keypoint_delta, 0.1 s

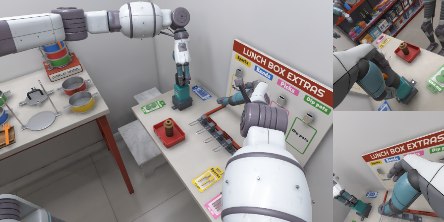R 187 492 562, -42 57 71, 86 0 51, 84, tips 21 6 153, 30 110 155, 6 110 155. L 23 621 856, 0 100 0, -17 0 99, 51, tips 21 -21 153, 30 -93 155, 6 -91 155. Base. Camera 1576, -5 70 71, 100 7 0

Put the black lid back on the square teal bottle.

R500500500496500498504500503t500500500i500500500m500500500 L500501500496500504503500496t500500500i500500500m500499500 B500500500
